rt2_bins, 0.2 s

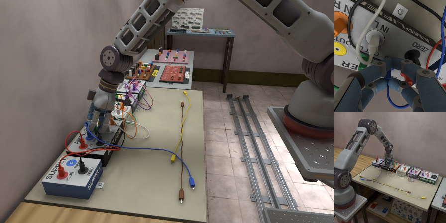R 969 64 89, 34 20 -92, -50 87 1, 0, tips 18 -2 147, 18 7 148, -18 3 146, -18 -13 146. Base. Camera 659 655 514, 9 -86 -49, -99 -11 2

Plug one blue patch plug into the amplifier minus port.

0 129 129 125 128 128 128 255 128 128 128 128 128 128 128 128 128 128 128 128 128 128 128
